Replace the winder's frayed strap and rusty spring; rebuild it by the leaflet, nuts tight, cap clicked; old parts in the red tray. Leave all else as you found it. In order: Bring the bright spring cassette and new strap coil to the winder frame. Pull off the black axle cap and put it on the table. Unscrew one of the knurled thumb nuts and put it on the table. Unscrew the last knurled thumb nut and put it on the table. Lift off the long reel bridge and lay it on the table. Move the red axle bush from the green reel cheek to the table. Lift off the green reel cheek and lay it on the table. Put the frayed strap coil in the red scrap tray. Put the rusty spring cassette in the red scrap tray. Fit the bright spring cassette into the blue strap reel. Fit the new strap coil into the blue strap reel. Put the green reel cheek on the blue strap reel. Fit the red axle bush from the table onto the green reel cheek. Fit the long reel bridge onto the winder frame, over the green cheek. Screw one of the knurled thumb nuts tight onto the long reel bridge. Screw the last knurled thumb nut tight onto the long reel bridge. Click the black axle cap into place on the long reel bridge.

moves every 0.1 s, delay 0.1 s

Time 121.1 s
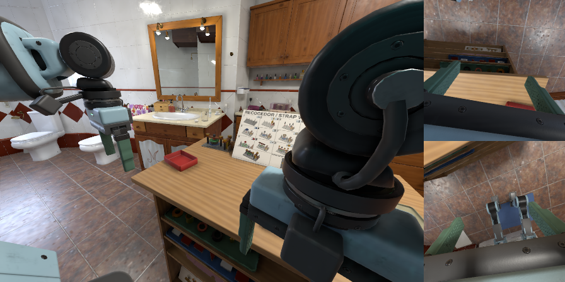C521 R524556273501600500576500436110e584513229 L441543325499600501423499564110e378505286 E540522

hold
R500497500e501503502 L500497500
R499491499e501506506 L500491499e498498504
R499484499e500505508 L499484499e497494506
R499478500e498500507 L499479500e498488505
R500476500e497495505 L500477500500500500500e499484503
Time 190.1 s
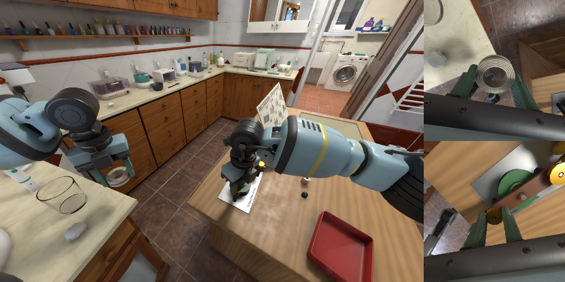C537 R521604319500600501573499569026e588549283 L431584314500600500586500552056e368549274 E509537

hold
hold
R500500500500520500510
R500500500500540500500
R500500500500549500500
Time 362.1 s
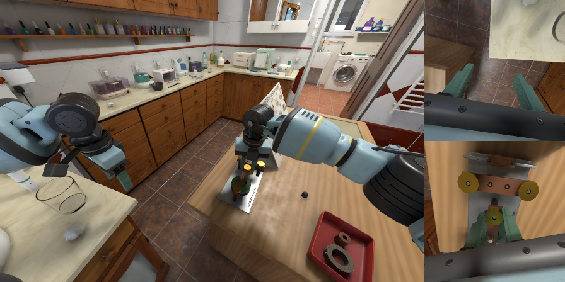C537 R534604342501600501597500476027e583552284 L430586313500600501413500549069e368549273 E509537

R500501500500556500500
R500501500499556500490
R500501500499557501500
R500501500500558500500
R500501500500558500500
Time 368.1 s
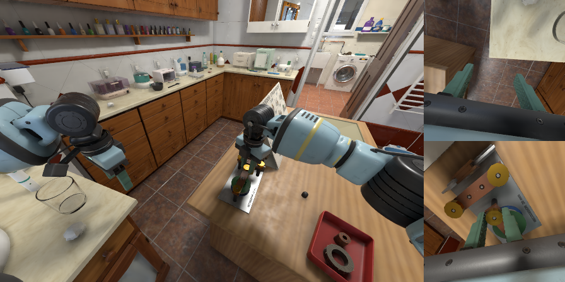C537 R534604342500600500551500414027e583553284 L430586313500600501413500549069e367549273 E509537

R500500500499556500500
R500500500499555500500
R500500500499555500500
R500500500499556500500
R500500500499556500500
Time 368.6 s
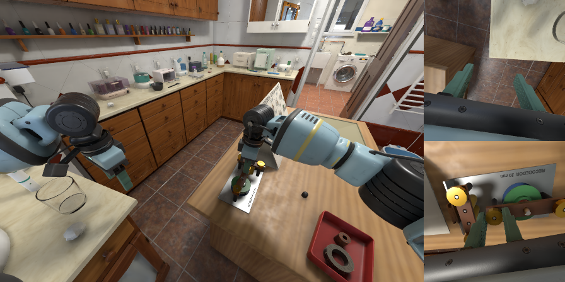C537 R534604342500600500450500414027e583555284 L430586313500600501413500549069e367549273 E509537

R500500500499556500500
R500500500500556500500
R500500500500556500500
R500500500500549500500
R500500500500527500500
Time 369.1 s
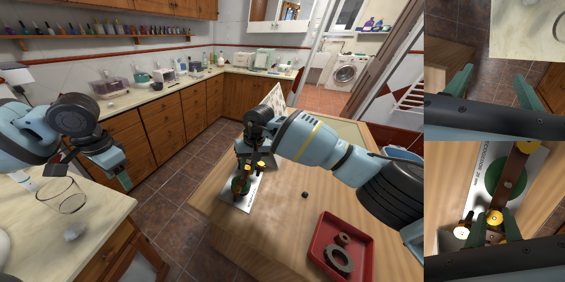C537 R534604342500600500400500503027e583557284 L430586313500600501413500549069e367549273 E509537

R500500500500508500500
hold
hold
R500500500500508500500
R500501500500515500500
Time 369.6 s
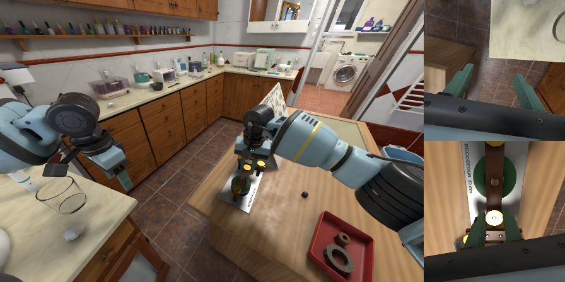C537 R534605342500600500404500529027e583557284 L430586313500600501413500549069e367549273 E509537

R500501500500518500500
R500501500500518500500
R500501500500518500500
R500501500500518500500
R500501500500518500500
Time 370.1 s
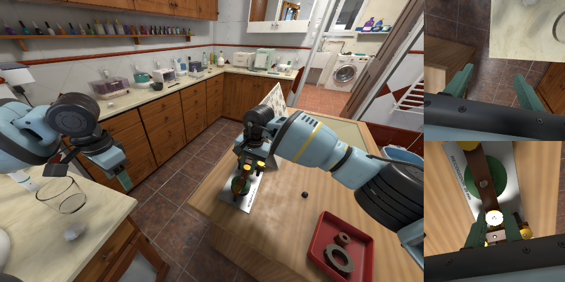C537 R534605342500600500419500559027e583558284 L430586313500600501413500549069e367549273 E509537

R500501500500518501500
R500501500500514501500
R500501500500509500500
R500500500500496500500
hold
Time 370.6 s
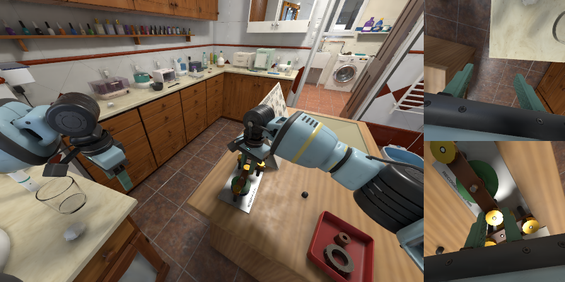C537 R534605342500600501436499577027e583558283 L430586313500600501413500549069e367549273 E509537

hold
hold
hold
R500500500500499500513
hold
hold
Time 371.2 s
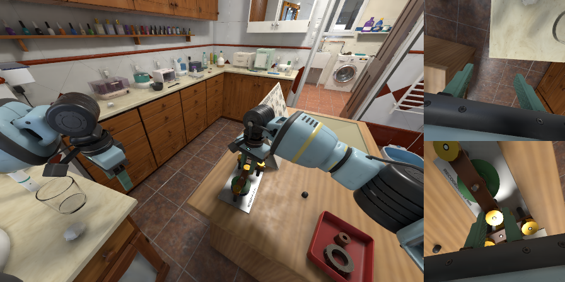C537 R534605342500600500431500572034e583558283 L430586313500600501413500549069e367549273 E509537

hold
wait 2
R500494500
R501484500
R507480498500500500495
R516485495
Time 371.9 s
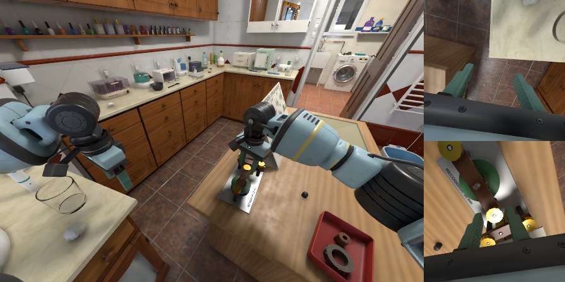C537 R534601342500600500431500572040e583557284 L430586313500600501413500549069e367549273 E509537

R528493491
R539500486
R547505483
R550508483
R549511484
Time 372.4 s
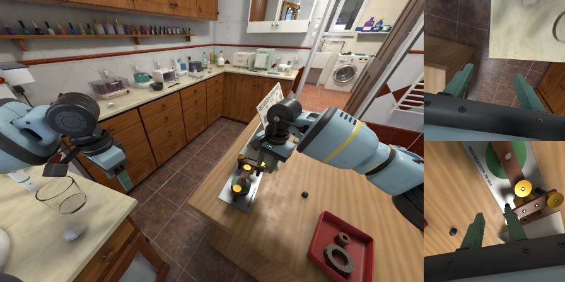C537 R551598336500600501431499572035e598557277 L430586313500600501413500549069e367549273 E509537

R548516484
R547518484
R547520484
R541518486
R531513489
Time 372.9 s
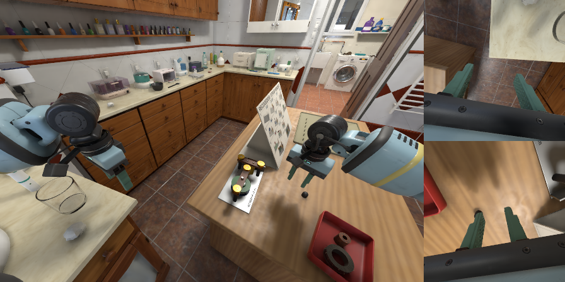C537 R578607327500600500431500572035e618561262 L430586313500600501413500549069e367549273 E509537

R518508493
hold
R501501500
hold
hold
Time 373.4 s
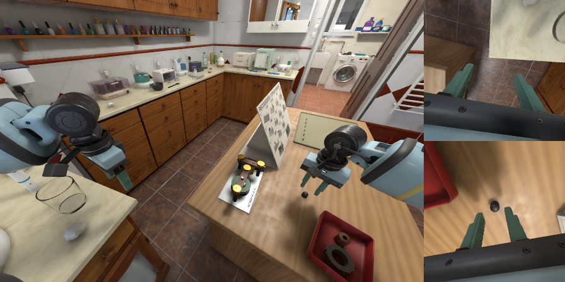C537 R587611323500600500431500572035e623562256 L430586313500600501413500549069e368549273 E509537

R500511500500501500500
R500522500
R500524500500501500500
R500518501
R500511500
